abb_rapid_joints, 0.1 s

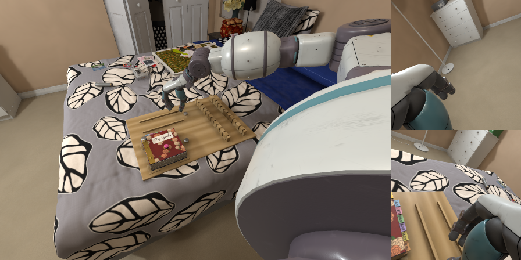R joints -49 83 67 110 74 -40 14, 604 -587 803, 0 -1 -100, 100 9 0, 29, tips 21 33 153, 34 82 154, 9 83 154. L joints 91 44 -23 104 50 -104 27, 788 338 1075, 0 0 -100, -100 0 0, 119, tips 22 14 152, 30 -130 154, 6 -130 154. Torso joints 346. Base. Head -60 45. Camera 202 -71 1298, 35 -61 -71, -87 -50 0
T_ROB_R: MoveAbsJ [-48.7,83.4,67.0,110.4,74.4,-40.3,14.4], vmax, fine, tool0;
T_ROB_R: g_MoveTo 29.0;
T_ROB_R: Set_thumb [21.2,33.2,153.3];
T_ROB_R: Set_index [33.8,82.4,154.3];
T_ROB_R: Set_middle [9.4,82.8,154.3];
T_ROB_L: MoveAbsJ [91.1,44.2,-23.2,104.5,49.6,-103.7,27.5], vmax, fine, tool0;
T_ROB_L: g_MoveTo 119.0;
T_ROB_L: Set_thumb [21.5,13.7,151.9];
T_ROB_L: Set_index [29.9,-129.6,153.6];
T_ROB_L: Set_middle [5.8,-130.1,154.5];
Set_torso [346.3];
Set_base [0.0,0.0,0.0];
Set_head [-60.1,44.9];

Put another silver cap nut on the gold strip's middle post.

T_ROB_R: MoveAbsJ [-47.7,83.6,66.4,103.7,94.0,-40.2,-14.1], vmax, fine, tool0;
T_ROB_R: Set_thumb [21.4,33.2,153.3];
T_ROB_R: Set_index [33.8,82.5,154.3];
T_ROB_R: Set_middle [9.3,82.9,154.3];
T_ROB_L: MoveAbsJ [91.0,44.2,-23.2,104.4,49.6,-103.7,27.4], vmax, fine, tool0;
Set_base [-0.2,0.0,0.0];
Set_head [-59.9,45.0];
